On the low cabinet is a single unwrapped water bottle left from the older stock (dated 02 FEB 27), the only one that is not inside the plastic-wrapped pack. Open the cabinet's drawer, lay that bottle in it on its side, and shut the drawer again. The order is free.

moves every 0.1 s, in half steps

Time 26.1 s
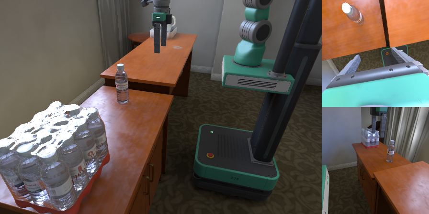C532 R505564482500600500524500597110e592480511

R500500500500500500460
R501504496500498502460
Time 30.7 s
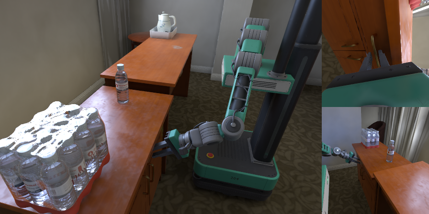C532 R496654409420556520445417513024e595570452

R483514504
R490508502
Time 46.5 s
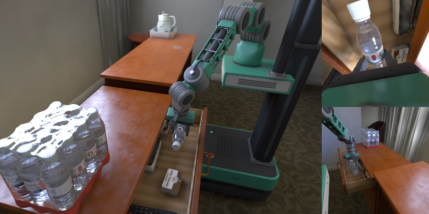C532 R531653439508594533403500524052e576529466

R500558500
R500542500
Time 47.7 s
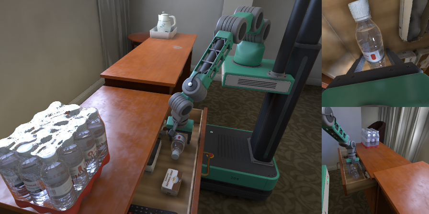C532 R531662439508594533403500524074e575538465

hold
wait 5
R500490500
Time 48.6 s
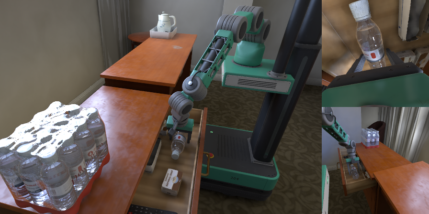C532 R531660439508594533403500524074e575536465

R500436500500500502500
R500412498498498507500
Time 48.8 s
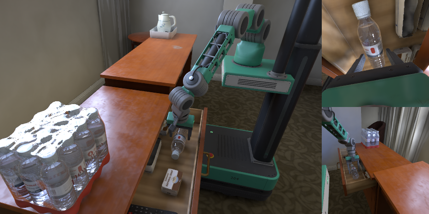C532 R530654439507594533403499524074e576531466

R502402500497498511460
R507396494496498517460
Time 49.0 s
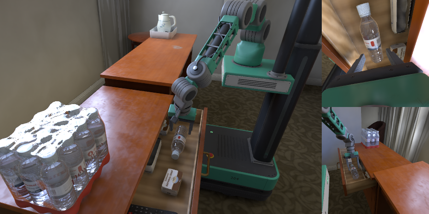C532 R531645438504595531403496523074e579522467

R520406491497498521460
R540428480496496524460
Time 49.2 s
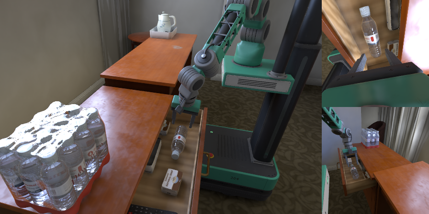C532 R532635437496595530403489523063e584513469

R561452471494494526460
R581476460494496526460
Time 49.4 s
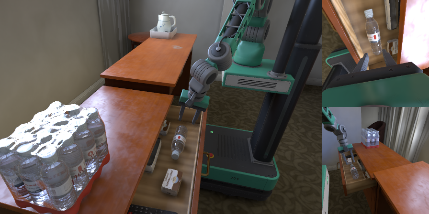C532 R538630435487595528404481521045e591506470

R595492452494496526460
R599502451494496526464
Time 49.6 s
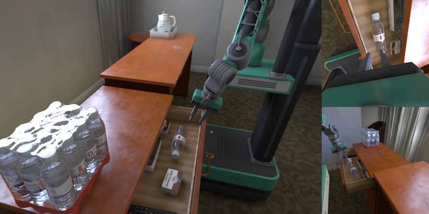C532 R547629430478594525406472520027e599503469

R598508453492496527500
R583522459492496527500
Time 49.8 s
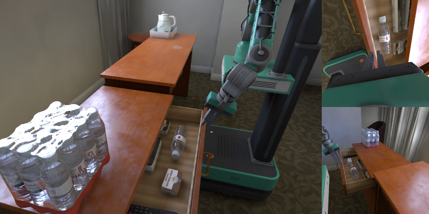C532 R557629425469592523409464520009e607502467

R562544468492496527500
R534570479492494527500
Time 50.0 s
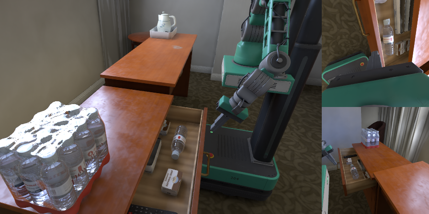C532 R563633422460589520412456520000e613504464

R512588489492494527500
R491590498493496522500
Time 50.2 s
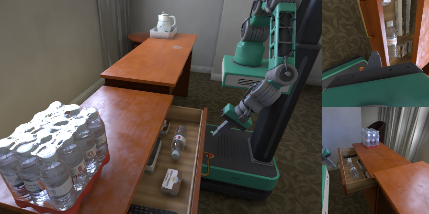C532 R565641420451585517416448519000e616511460

R476578502494498518500
R463558507497498513500
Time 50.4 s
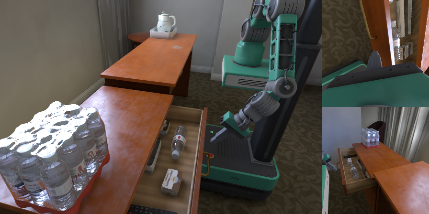C532 R563650421445582516420443519000e617519456

R453536510498498509500
R438518515500498510500
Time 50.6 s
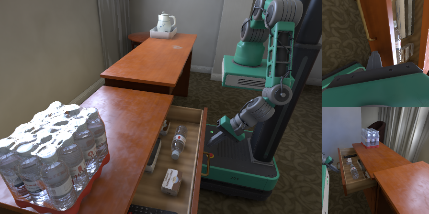C532 R559654421443580515422441519000e616523455

R428508518501498514500
R411504522505500519500
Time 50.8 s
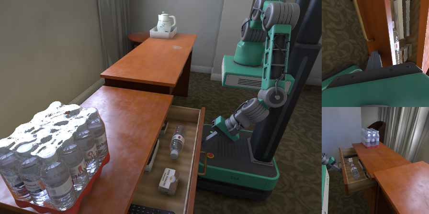C532 R552654423439578515425437518000e614525454

R401504524506500523500
R395502526507500527500
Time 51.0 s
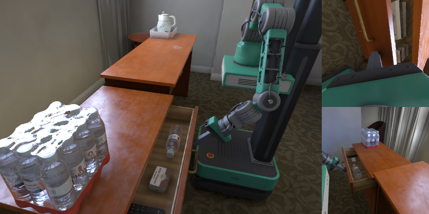C532 R543655425433573517429431517000e611529453

R395502526507500529500
R395500526507500529500
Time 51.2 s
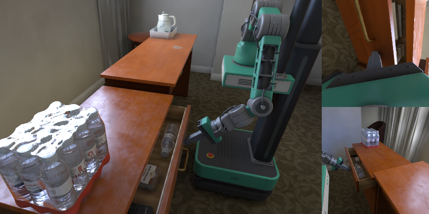C532 R533655428426565518437424515000e608535452

R397500525505500530500
R403498524505500528500
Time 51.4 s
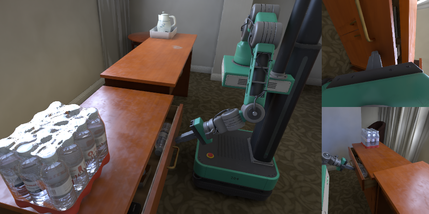C532 R523655430420557520444418513000e604542452

R409498522506500525500
R420498520505500519500
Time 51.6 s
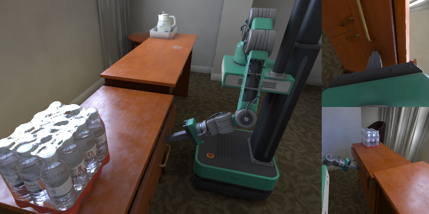C532 R514655432416550521452413512000e601549452

R432496517503500514500
R446496513
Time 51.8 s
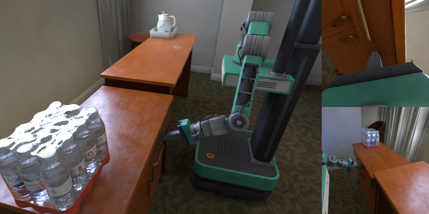C532 R507655434413545521456411510000e597553453

R455496511
R461496510
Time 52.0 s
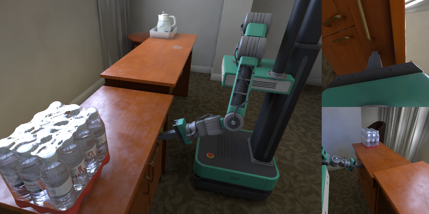C532 R502655435413544521457410510000e595555454

R469496508
R478500503
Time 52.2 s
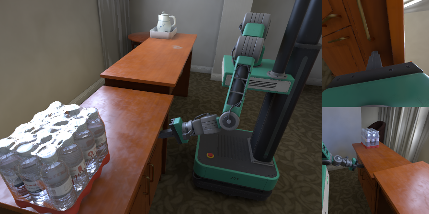C532 R499655436413544522457410510000e593555455

R488500501
hold
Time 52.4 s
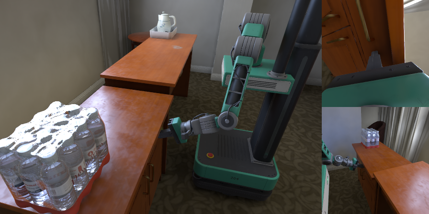C532 R498655436413544522457410510000e592555455

hold
hold
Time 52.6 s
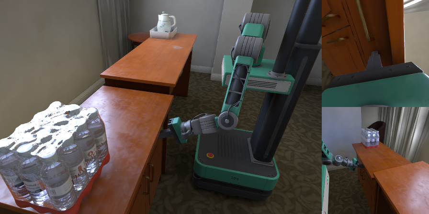C532 R498655436413544522457410510000e592555455

hold
R494500499
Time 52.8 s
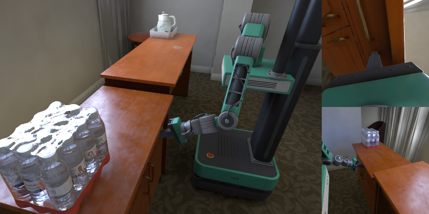C532 R498655436413544522457410510000e592555455

hold
hold
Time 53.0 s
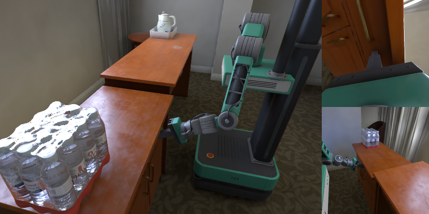C532 R498655436413544522457410510000e592555455

hold
hold
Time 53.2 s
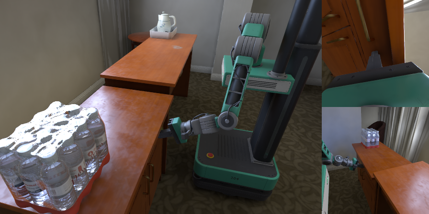C532 R498655436413544522457410510000e592555455

R501496498
R511492495
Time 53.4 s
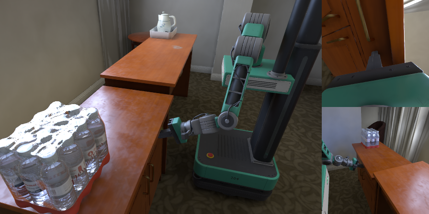C532 R498654436413544522457410510000e592555455

R533482492
R552474487
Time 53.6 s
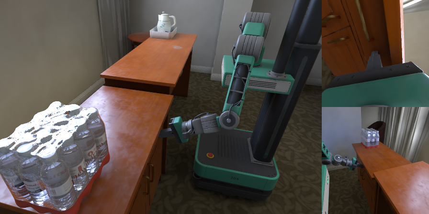C532 R500653436413544522457410510000e594553455

R566462484
R570454485500500500540
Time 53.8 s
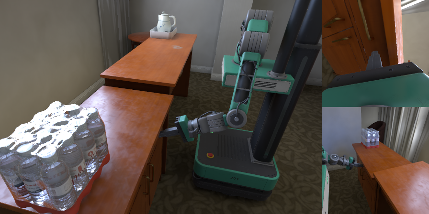C532 R507650434413544521457410510000e598549453

R570444485500500500540
R567442486500502500540
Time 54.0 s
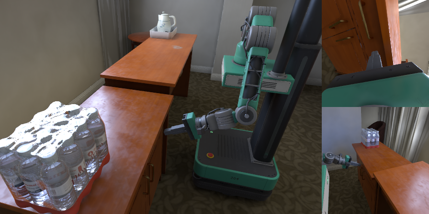C532 R514644432413544521457410510000e602543452

R558444486500502500540
R550450488500502500540
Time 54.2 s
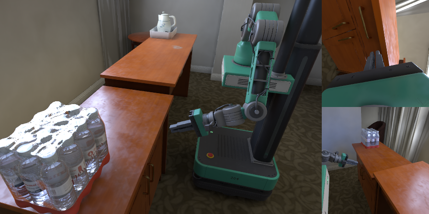C532 R520638431413544521457410511011e607537452

R537464491502502500540
R524478496502502500540
